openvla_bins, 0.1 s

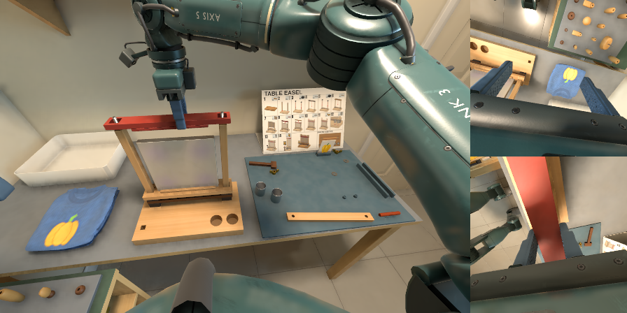R -129 -90 431, 0 75 66, -10 -66 75, 35. L -340 45 202, 0 75 66, -99 11 -13, 110. Base. Camera 577, 0 -75 -66

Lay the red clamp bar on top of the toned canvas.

128 129 128 128 128 128 1 128 128 128 128 128 128 255 128 128 128
